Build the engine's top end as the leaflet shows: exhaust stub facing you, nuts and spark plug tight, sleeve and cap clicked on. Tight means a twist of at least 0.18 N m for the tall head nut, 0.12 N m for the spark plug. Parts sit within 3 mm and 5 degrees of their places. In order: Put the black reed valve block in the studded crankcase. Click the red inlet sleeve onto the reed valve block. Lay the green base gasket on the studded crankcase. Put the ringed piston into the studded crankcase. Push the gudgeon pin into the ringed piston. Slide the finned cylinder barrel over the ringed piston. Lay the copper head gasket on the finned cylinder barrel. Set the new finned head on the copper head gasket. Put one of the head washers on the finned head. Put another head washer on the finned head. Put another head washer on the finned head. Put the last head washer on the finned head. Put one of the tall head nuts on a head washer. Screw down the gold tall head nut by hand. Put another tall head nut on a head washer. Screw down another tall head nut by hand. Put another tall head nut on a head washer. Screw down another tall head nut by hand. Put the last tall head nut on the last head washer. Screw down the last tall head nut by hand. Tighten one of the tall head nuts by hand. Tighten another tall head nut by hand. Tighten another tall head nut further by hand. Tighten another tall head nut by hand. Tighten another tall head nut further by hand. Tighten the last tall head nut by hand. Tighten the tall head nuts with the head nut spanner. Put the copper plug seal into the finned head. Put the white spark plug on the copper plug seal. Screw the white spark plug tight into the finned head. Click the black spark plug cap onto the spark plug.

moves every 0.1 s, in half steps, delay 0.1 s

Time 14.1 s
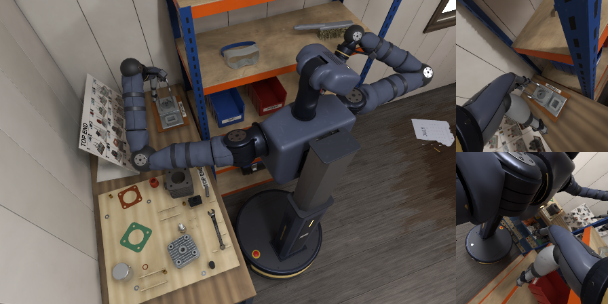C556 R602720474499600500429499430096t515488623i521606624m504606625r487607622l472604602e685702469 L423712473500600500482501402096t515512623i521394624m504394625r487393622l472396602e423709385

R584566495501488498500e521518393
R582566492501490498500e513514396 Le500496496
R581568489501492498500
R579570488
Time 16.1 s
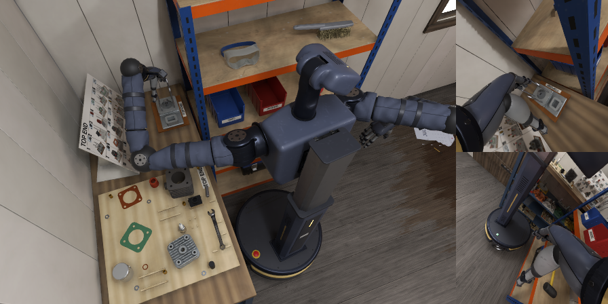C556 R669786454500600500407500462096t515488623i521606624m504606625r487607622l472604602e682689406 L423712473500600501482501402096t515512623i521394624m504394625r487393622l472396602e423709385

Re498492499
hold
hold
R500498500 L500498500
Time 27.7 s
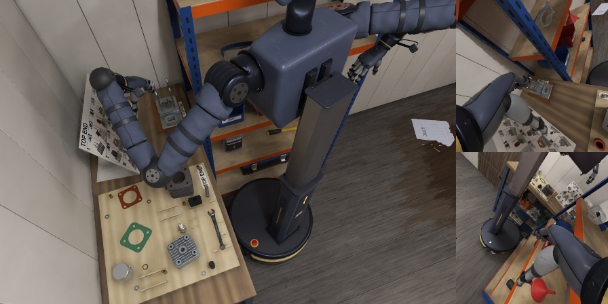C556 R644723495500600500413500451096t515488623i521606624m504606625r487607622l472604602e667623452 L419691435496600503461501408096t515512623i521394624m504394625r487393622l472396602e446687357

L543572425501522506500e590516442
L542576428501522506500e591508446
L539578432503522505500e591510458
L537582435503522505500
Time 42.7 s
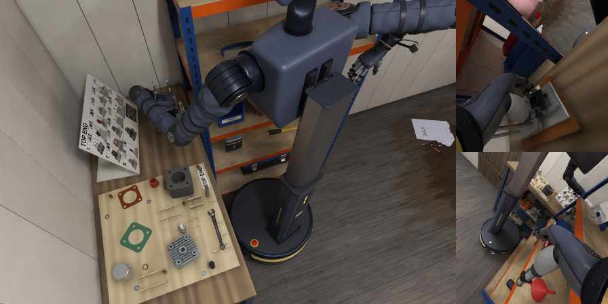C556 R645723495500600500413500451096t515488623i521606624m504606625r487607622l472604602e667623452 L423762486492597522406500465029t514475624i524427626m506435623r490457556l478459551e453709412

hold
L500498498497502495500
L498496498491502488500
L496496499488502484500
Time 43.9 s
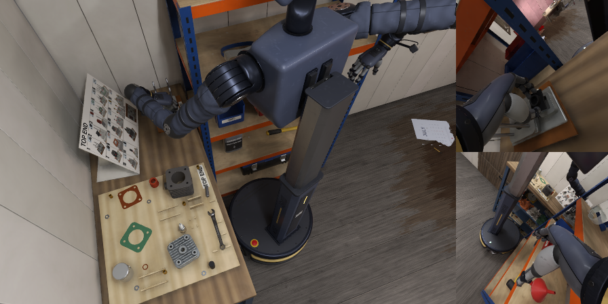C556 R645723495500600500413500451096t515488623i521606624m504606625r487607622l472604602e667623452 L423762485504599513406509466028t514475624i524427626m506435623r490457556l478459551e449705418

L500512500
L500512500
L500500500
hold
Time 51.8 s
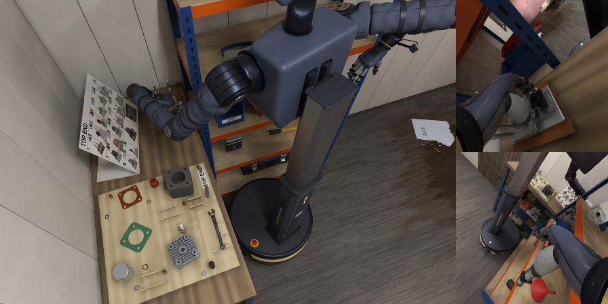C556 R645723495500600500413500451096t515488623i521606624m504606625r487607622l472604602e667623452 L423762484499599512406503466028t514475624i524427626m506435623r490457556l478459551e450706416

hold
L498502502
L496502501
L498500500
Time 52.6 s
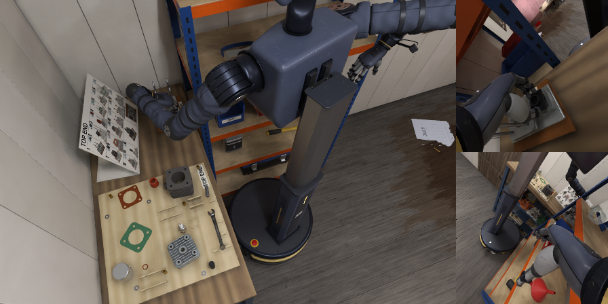C556 R645723495500600500413500451096t515488623i521606624m504606625r487607622l472604602e667623452 L422762484499599512406503466028t514475624i524427626m506435623r490457556l478459551e449706416

L500504500
L500504500
L500504502
L500506500
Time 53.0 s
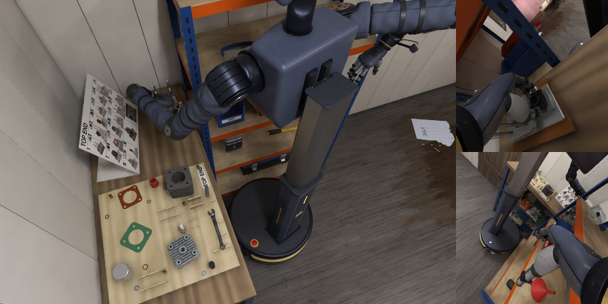C556 R645723495500600500413500451096t515488623i521606624m504606625r487607622l472604602e667623452 L422763484499599512406503466028t514475624i524427626m506435623r490457556l478459551e449706417

hold
L500504500
L500504500
L500506500
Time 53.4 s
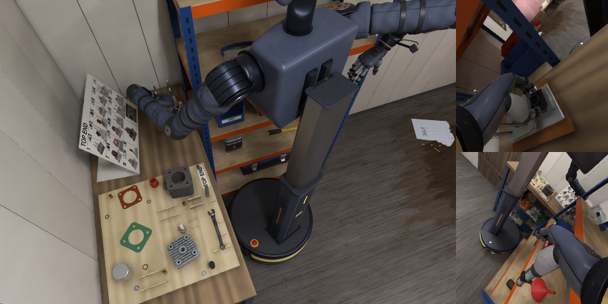C556 R645723495500600500413500451096t515488623i521606624m504606625r487607622l472604602e667623452 L422764484499599512406503465028t515475624i524427626m506435623r490457556l478459551e450706417

L500508500498498500500
hold
hold
L500502500500498500500t502484496i499515497m500506499
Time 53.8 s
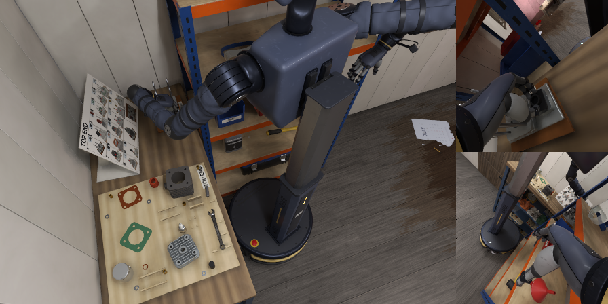C556 R645723495500600500413500451096t515488623i521606624m504606625r487607622l472604602e667623452 L422765484498599511407503464023t515470623i524427626m506436623r490457556l478459551e450706417

L500502500
L500504500
hold
L500504498500498500500t502484495i498516496
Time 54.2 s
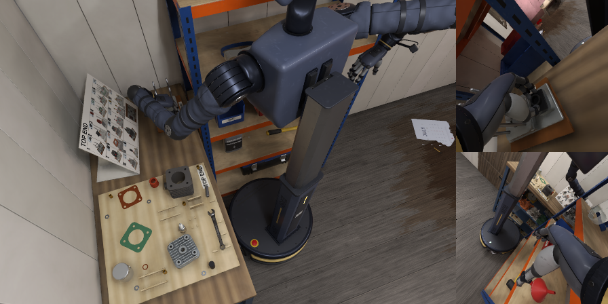C556 R645723495500600500413500451096t515488623i521606624m504606625r487607622l472604602e667623452 L422765485498599511407503463022t515470623i525427626m506438623r490457556l478459551e450706417

L500506500
hold
L498502500500498500500
L498504500
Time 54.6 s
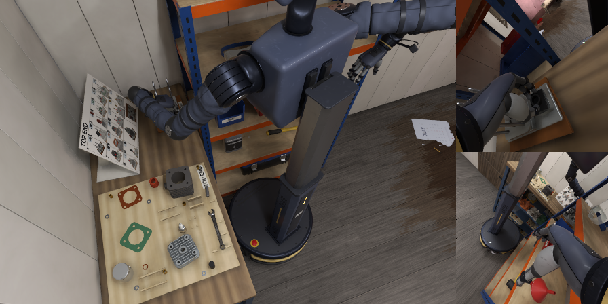C556 R645723495500600500413500451096t515488623i521606624m504606625r487607622l472604602e667623452 L422766484498599511407502462022t515470623i525427626m506438623r490457556l478459551e450706417

hold
L500504500
L500506500500498502500
hold
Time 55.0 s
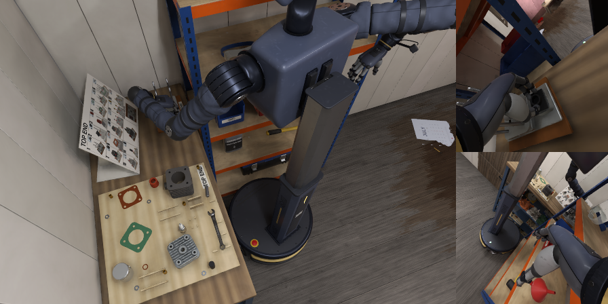C556 R645723495500600500413500451096t515488623i521606624m504606625r487607622l472604602e667623452 L422766484498599511408502461022t516470623i525427626m506438623r490457556l478459551e450706416

L500504500
L500504500498498500500
hold
L500504500
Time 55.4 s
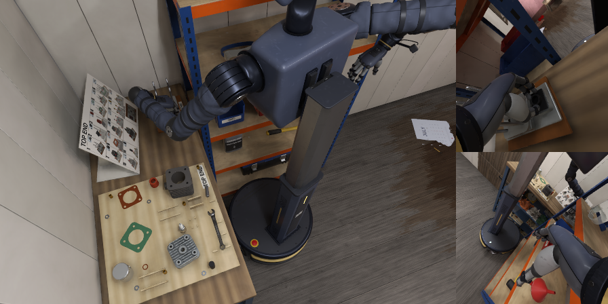C556 R645723495500600500413500451096t515488623i521606624m504606625r487607622l472604602e667623452 L422767485497599510409502460022t515470623i525428626m506438624r490457556l478459551e451707416

L500506498500500498500t503484495i497516496m500505498
L500506498
L500506498498500498500
L500506500497500497500
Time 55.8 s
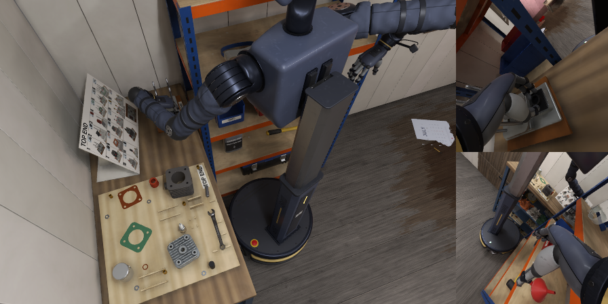C556 R645723495500600500413500451096t515488623i521606624m504606625r487607622l472604602e667623452 L422767485498599510409502459022t515470623i525428626m506438624r490457556l478459551e451706417

hold
L500500500500500502500
hold
hold
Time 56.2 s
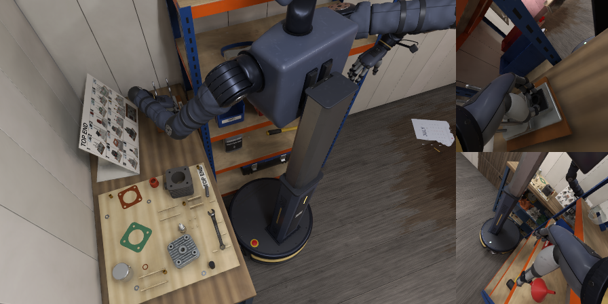C556 R645723495500600500413500451096t515488623i521606624m504606625r487607622l472604602e667623452 L422767485498600509409502459022t515470623i525428626m506438624r490457556l478459551e450706417

Lt504484496
hold
Lt503489497i498511497m500503498
Lt500497499i499503500m500501500
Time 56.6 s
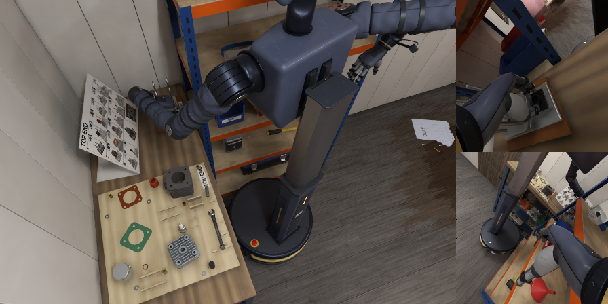C556 R645723495500600500413500451096t515488623i521606624m504606625r487607622l472604602e667623452 L422767485498600509409502459022t516470624i525428626m506438624r490457556l478459551e450706417

Lt499501500i500499500m500499500
Lt500502500i500497500m500497500
Lt500503500i500496500m500496500
Lt500506500i500495500m500493500r500500501l500500501
Lt500511501m500490501r500500503
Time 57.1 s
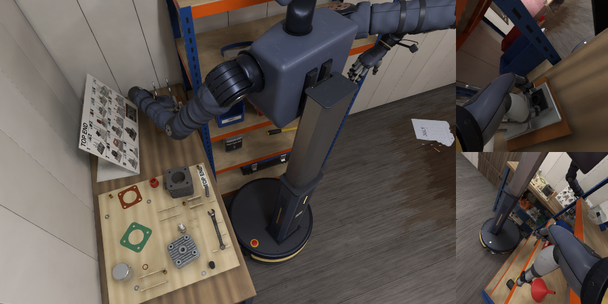C556 R645723495500600500413500451096t515488623i521606624m504606625r487607622l472604602e667623452 L422767485498600509409502459029t515473623i524424626m506434624r490457556l478459551e450706417

Lt500512501i500500499r500501503l501502505
Lt500508500m500495501r500502507l500501503
Lt500502500l501502504
Lt500499500i499500500r500500503l501502503
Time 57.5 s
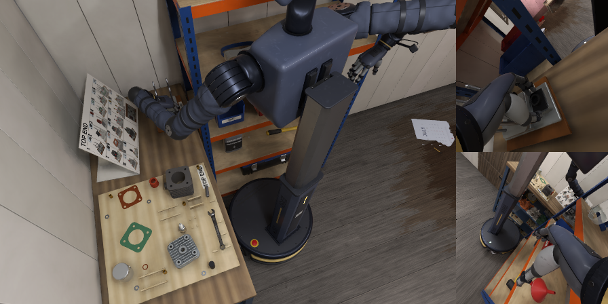C556 R645723495500600500413500451096t515488623i521606624m504606625r487607622l472604602e667623452 L422767485498600509409502459045t515484624i524423625m506425625r490459562l478460555e450706417

Lr500500502l501501503
L500490500r500500502
L500462500i500501500
L498444490500498500500l500500501
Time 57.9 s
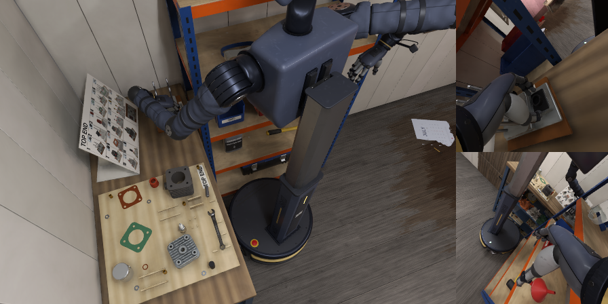C556 R645723495500600500413500451096t515488623i521606624m504606625r487607622l472604602e667623452 L422766485498600510409502459044t515483624i523423625m506424625r490459565l479461559e450706417

L497452466502488500500
L495474438502480500500
L490494414502474502500
L487508401505470503500
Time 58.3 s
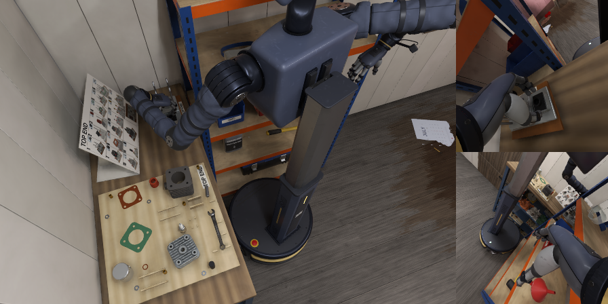C556 R645723495500600500413500451096t515488623i521606624m504606625r487607622l472604602e667623452 L421757476496599510413502450044t515483624i524424625m506424625r490459566l479461559e451708407

L488512396505468503500
L487510399503468503500
L487508399503466503500e551506413
L487506401503466505500e557504420
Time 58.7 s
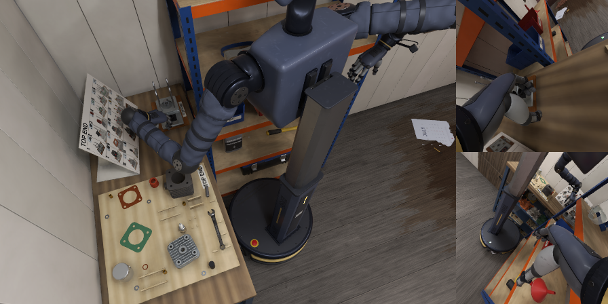C556 R645723495500600500413500451096t515488623i521606624m504606625r487607622l472604602e667623452 L418759453491599512428502431044t515483624i524424625m506424625r490459566l479461559e460711385

L487502401503466505500e558500426
L487500401503466505500
L489502400501466504500
L489500400501466504500
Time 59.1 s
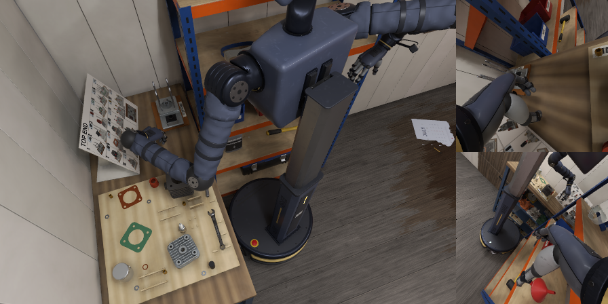C556 R645723495500600500413500451096t515488623i521606624m504606625r487607622l472604602e667623452 L416759431484598511449502414044t515483624i524424625m506424625r490459566l479461559e473712368

L489500402501466506500
L490502406499466506500
L492502414499470504500
L495504428500476502500
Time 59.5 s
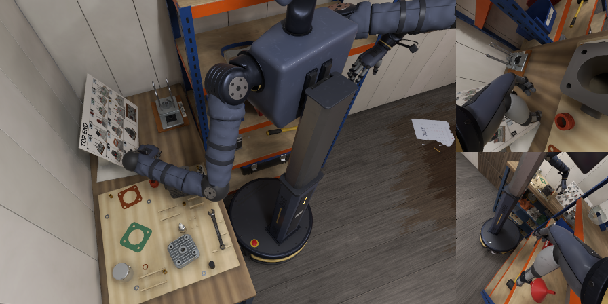C556 R645723495500600500413500451096t515488623i521606624m504606625r487607622l472604602e667623452 L414759412479597508469501405044t515483624i524424625m506424625r490459566l479461559e485709358

L496510444500480502500e531500493
L498512462498484502500
L500508482498492500500
hold
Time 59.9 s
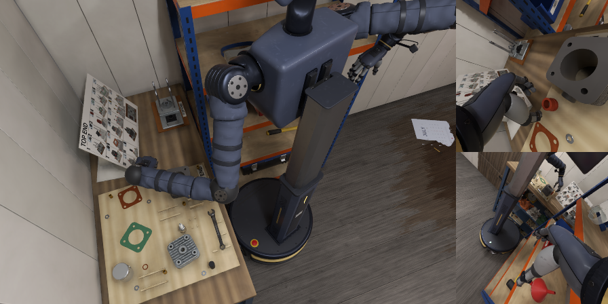C556 R645723495500600500413500451096t515488623i521606624m504606625r487607622l472604602e667623452 L413761399476597504486500401044t515483624i524424625m506424625r490459566l479461559e493709356

hold
hold
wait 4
L500520498t500505500i500495500m500494500
L500540498
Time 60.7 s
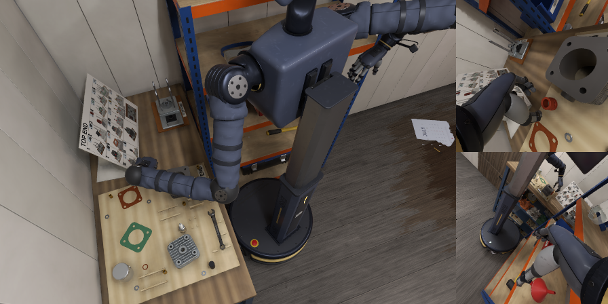C556 R645723495500600500413500451096t515488623i521606624m504606625r487607622l472604602e667623452 L413761399476597504485500401044t515483624i524424625m506424625r490459566l479461559e493709355

L502550498
L502548498
L502540498
L500530500
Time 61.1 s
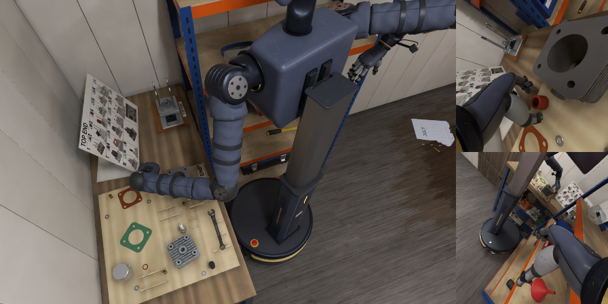C556 R645723495500600500413500451096t515488623i521606624m504606625r487607622l472604602e667623452 L413772398476597504485500401054t515488624i524419625m506418625r490459566l479461559e493710358

L500516500
hold
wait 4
Lt500494500i500505500m500505500
hold
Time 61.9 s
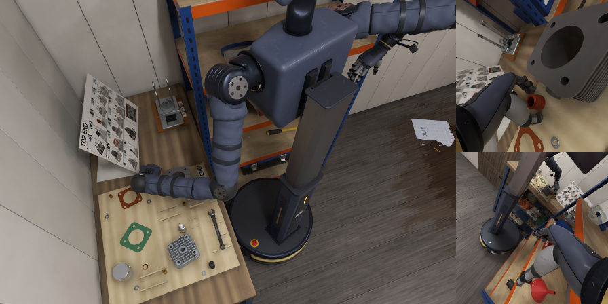C556 R645723495500600500413500451096t515488623i521606624m504606625r487607622l472604602e667623452 L413775398476597504485500401054t515488624i524419625m506419625r490459566l479461559e492711359

Lt500494500i500505500m500505500
Lt500496500i500505500m500505500
Lt500496500i500505500m500505500
Li500505500m500505500
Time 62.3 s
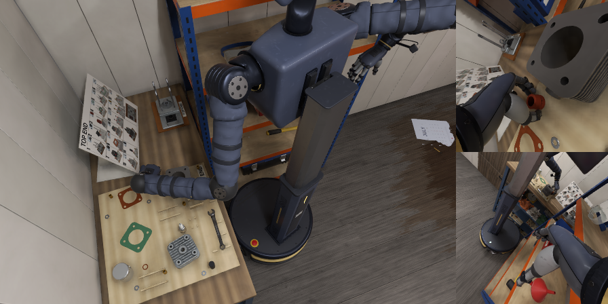C556 R645723495500600500413500451096t515488623i521606624m504606625r487607622l472604602e667623452 L413775398476597504485500401039t515481624i524426625m506426625r490459566l479461559e492711359

Lt500496500i500505500m500505500
Lt500496500i500505500m500505500
Lt500496500i500505500m500505500
Lt500501500i500501500m500505500
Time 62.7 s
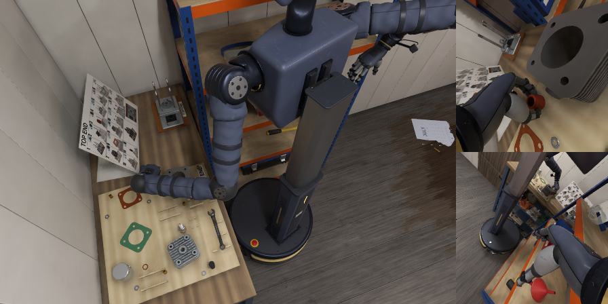C556 R645723495500600500413500451096t515488623i521606624m504606625r487607622l472604602e667623452 L413775398476597504485500401030t515477624i524432626m506432625r490459566l479461559e492711359

Lt501489498i499505499m500504499r500500499l500499499
Lt502477493i499510497m500508496r500500497l500499498
Lt503467489i498515495m500512494l501500497
Lt502470490m500513494r500500497l501499497
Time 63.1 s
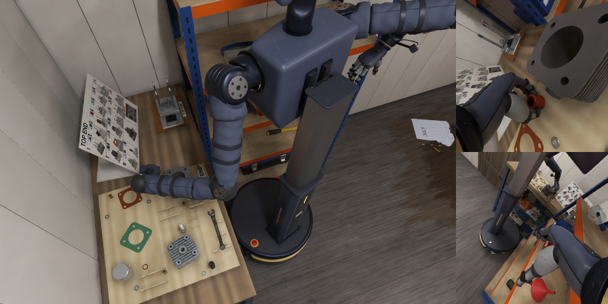C556 R645723495500600500413500451096t515488623i521606624m504606625r487607622l472604602e667623452 L413775398476597504485500401027t516475624i524434625m506433625r490459564l479461558e492711359

Lt502470490i498516495m500515494r500500497
L500498500r500500497l500500498
L500494500t503470489r500500497l500500498
L500490500
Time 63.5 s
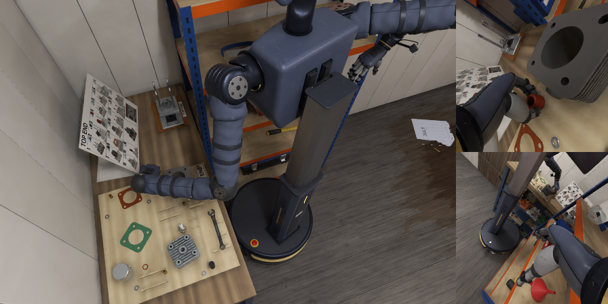C556 R645723495500600500413500451096t515488623i521606624m504606625r487607622l472604602e667623452 L413774398476597504485500401026t515475624i524434625m507433625r490459560l479460555e492711359

L500484500r500499497l500499498
L499476504500502500500
L500468510500510500500
L500468527500520500500r499499499l500499499
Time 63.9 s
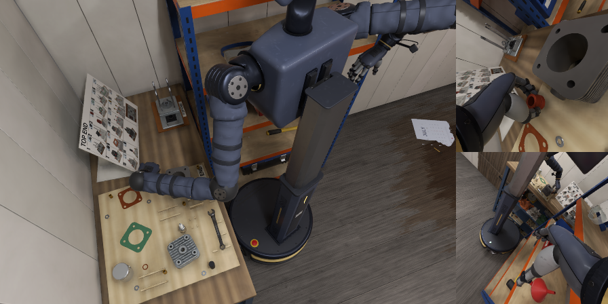C556 R645723495500600500413500451096t515488623i521606624m504606625r487607622l472604602e667623452 L413771398476597504485500401026t515475624i525434625m507433625r490459558l479459552e492710358

L498476549500528500500
L497480572500534500500
L501482582500536498500t504470489m499515494r500499499l500500499e449506527
L502482587500536498500
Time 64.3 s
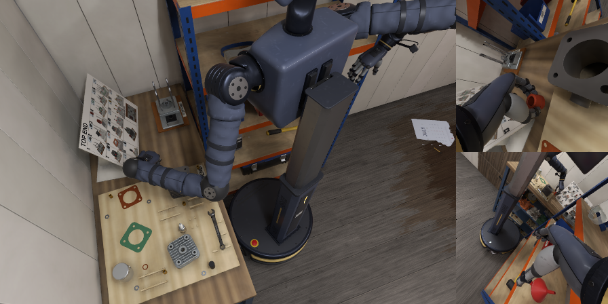C556 R645723495500600500413500451096t515488623i521606624m504606625r487607622l472604602e667623452 L413765411477597509463500407026t515474624i525434625m507433625r490458557l478458552e485709358

L505480591500534500500
L509480592502534500500
L511480592502536500500
L513480591500536500500
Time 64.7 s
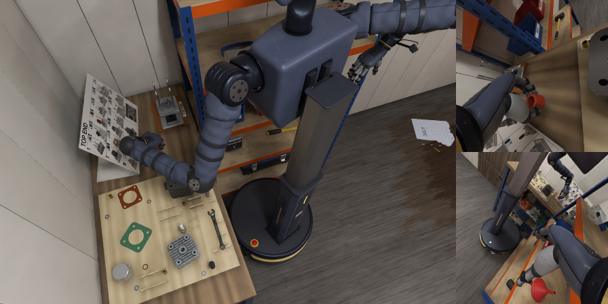C556 R645723495500600500413500451096t515488623i521606624m504606625r487607622l472604602e667623452 L414761428480597514442500418026t516474624i525434625m506433625r490457556l478458551e474711366

L517480590500536500500
L519482590500536500500
L522484592502536500500
L520488592502534500500e463500577
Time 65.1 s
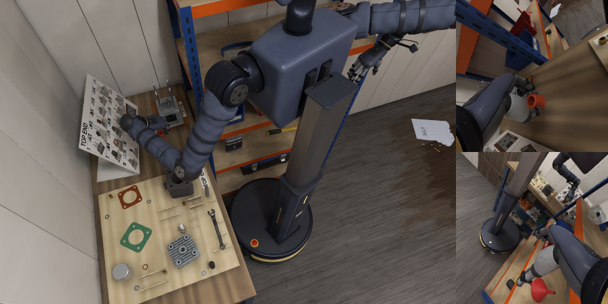C556 R645723495500600500413500451096t515488623i521606624m504606625r487607622l472604602e667623452 L418757451485597519420500440026t516474624i525434625m506433625r490457556l478458551e462711377

L517492590500534500500e465498585
L515494589500536500500e465492587
L512496583500536500500e468488589
L510502576500532500500
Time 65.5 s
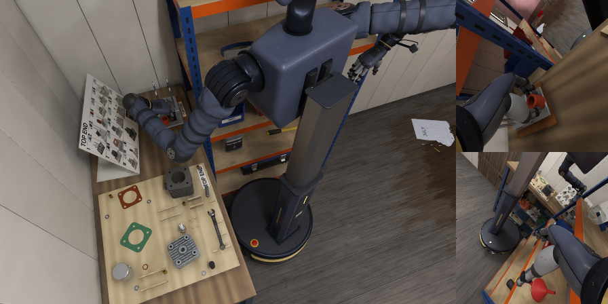C556 R645723495500600500413500451096t515488623i521606624m504606625r487607622l472604602e667623452 L421755468490597522408500460026t516474624i525434625m506433625r490457556l478458551e454710394

L507506560500528500500
L505508542502524500500
L502512528502520500500
L501510514500514500500
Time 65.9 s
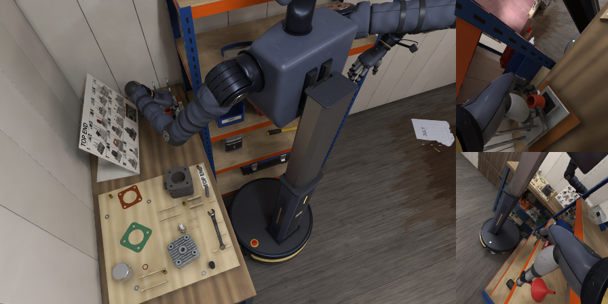C556 R645723495500600500413500451096t515488623i521606624m504606625r487607622l472604602e667623452 L423757483496597524401500483026t516474624i525434625m506433625r490457556l478458551e449706410

L501504504
hold
hold
L500500500
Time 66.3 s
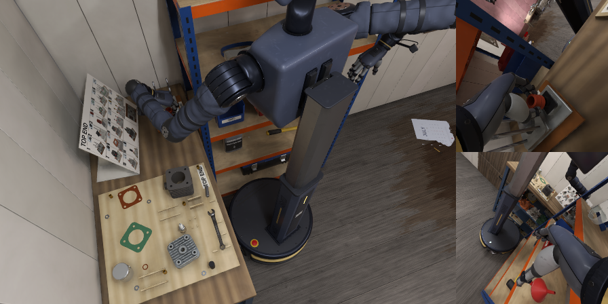C556 R645723495500600500413500451096t515488623i521606624m504606625r487607622l472604602e667623452 L423758484497597524401500488026t516474624i525434625m506433625r490457556l478458551e448705414

hold
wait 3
L500502498
L502506498
L502510498
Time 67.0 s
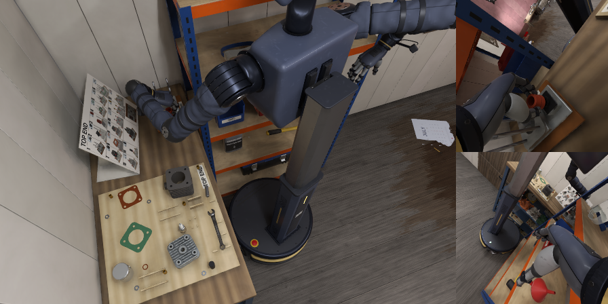C556 R645723495500600500413500451096t515488623i521606624m504606625r487607622l472604602e667623452 L423758484497597524401500487026t516474624i525434625m506433625r490457556l478458551e448705414

L502512498
L500512498
L500512500
L500512500
